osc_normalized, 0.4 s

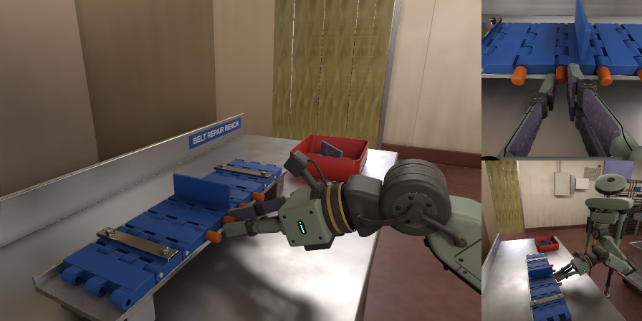R 871 -27 49, 72 -58 -39, -63 -78 0, 13. Base. Camera 954 409 302, -19 -93 -32, -98 20 -1

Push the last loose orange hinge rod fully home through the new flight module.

[0.003, -0.003, -0.003, -0.002, -0.003, 0.001, 0.33, 0.000, 0.000, 0.000]
